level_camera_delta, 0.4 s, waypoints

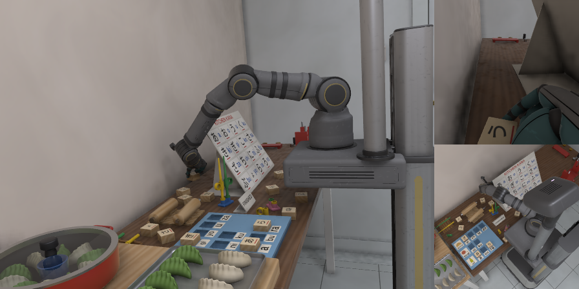R -131 350 1348, -42 75 51, 78 0 63, 21, tips 13 16 104, 12 62 106, 5 37 57. Base. Camera 404, -2 18 98, 99 10 0

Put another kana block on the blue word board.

R481457418500489500486t501513498i501487498m500500498 B500500500
